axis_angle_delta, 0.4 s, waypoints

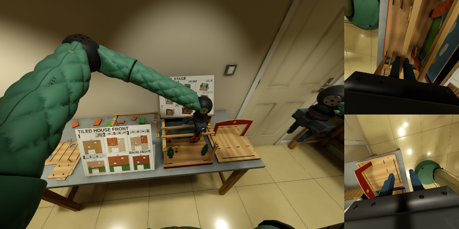R 435 -621 292, 0 0 -100, -100 0 0, 40. L 570 -199 190, 0 0 -100, 100 0 0, 11. Base. Camera 145 -16 721, 76 -7 -65, -9 -100 0

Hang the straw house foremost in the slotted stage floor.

right position: 0.0 0.0 0.0
left position: 0.0 0.0 -0.1; gripper: 2.1
base: 0.0 0.0 0.0
